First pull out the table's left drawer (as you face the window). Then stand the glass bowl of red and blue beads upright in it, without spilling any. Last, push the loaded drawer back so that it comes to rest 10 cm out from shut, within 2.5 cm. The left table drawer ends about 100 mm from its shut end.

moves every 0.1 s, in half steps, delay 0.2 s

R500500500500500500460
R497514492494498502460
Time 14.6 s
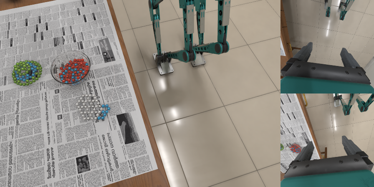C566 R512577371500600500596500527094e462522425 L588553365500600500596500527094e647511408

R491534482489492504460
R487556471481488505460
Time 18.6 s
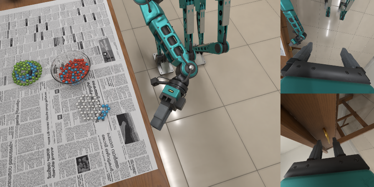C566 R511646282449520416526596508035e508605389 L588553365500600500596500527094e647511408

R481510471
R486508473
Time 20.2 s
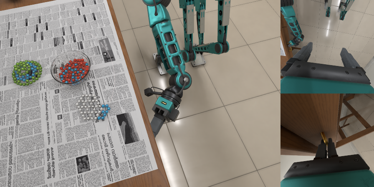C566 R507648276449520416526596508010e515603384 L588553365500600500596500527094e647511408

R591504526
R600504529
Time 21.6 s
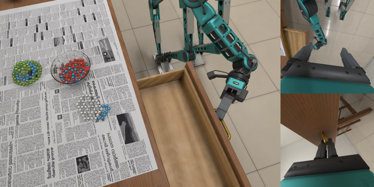C566 R565648292449521417526596508010e549605387 L588553365500600500596500527094e647511408

hold
R508502504499500498518
hold
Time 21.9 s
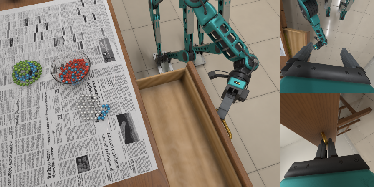C566 R565648292449521417526596508010e549605387 L588553365500600500596500527094e647511408

hold
hold
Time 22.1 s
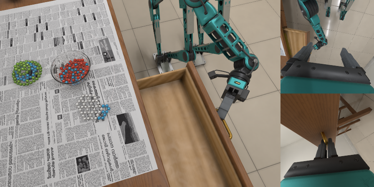C566 R566648292449521417526596508011e549605387 L588553365500600500596500527094e647511408

hold
hold
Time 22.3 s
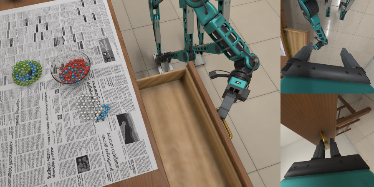C566 R566648293449521416526596508028e550605387 L588553365500600500596500527094e647511408

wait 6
R514496520
R525486540
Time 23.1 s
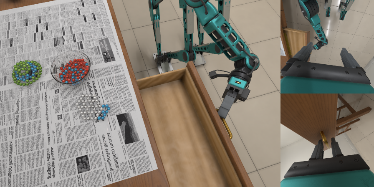C566 R566648293449521416526596508028e550605387 L588553365500600500596500527094e647511408

R524464547502496499500
R516442543506494500500
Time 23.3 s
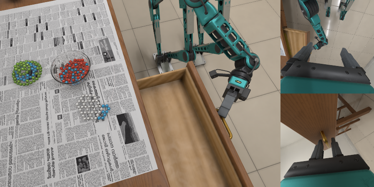C566 R569647296449521416526596508028e547607389 L588553365500600500596500527094e647511408

R505422530513492500500e437508496
R494406513517488500500
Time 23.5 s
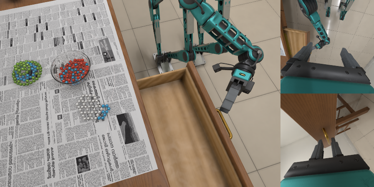C566 R571640302451523416527596511028e541611391 L588553365500600500596500527094e647511408

R486396503520484501500
R482396502522484501500
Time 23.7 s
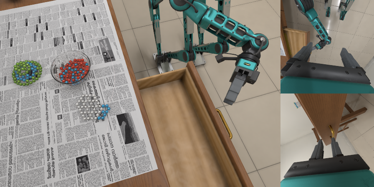C566 R571633304454527415526595516028e533610389 L588553365500600500596500527094e647511408

R468402505522484501500
R448414510522484501500
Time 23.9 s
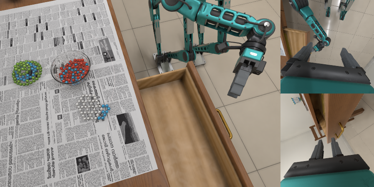C566 R570622304460534415525593526028e527608387 L588553365500600500596500527094e647511408

R429432515520484501500
R413450519520486501500e411476501
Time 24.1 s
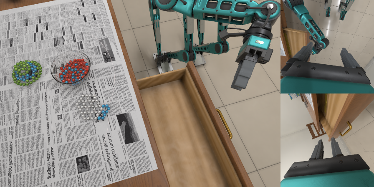C566 R564609305467543416523590537028e521606386 L588553365500600500596500527094e647511408

R403468521522486501500
R399482522522484501500
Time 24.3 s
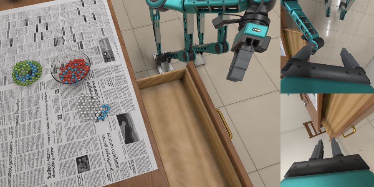C566 R557605307470548417520588543028e511604386 L588553365500600500596500527094e647511408

R396492523522484501500
R396498523521486499500
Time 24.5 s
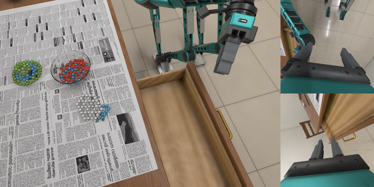C566 R543601310476556421516583554028e499601389 L588553365500600500596500527094e647511408

R396500523521486499500
R396502525522484501500
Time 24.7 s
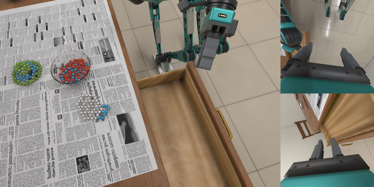C566 R532601313481562424513578561028e488598394 L588553365500600500596500527094e647511408

R397504527522484501500
R397504527523484500500
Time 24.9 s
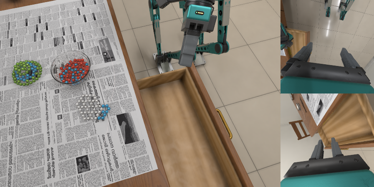C566 R520601316486568428509573568028e477592400 L588553365500600500596500527094e647511408

R395504528523484500500e431428566
R397504527521486499500e449444564
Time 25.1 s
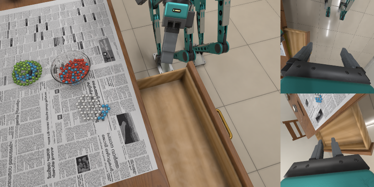C566 R509601319490574434505567574028e468584408 L588553365500600500596500527094e647511408

R399502527521486499500e471476553
R397502527522484501500e489504540
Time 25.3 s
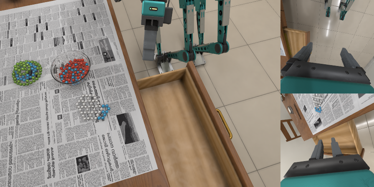C566 R500601322493578438501562578028e462578415 L588553365500600500596500527094e647511408

R395502528522484501500e496512529
R393504529522486501500e498508518
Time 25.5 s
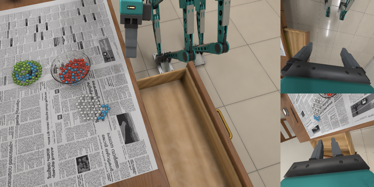C566 R486601325498584446495554584028e460578420 L588553365500600500596500527094e647511408

R393508529523486500500
R394510531523484500500
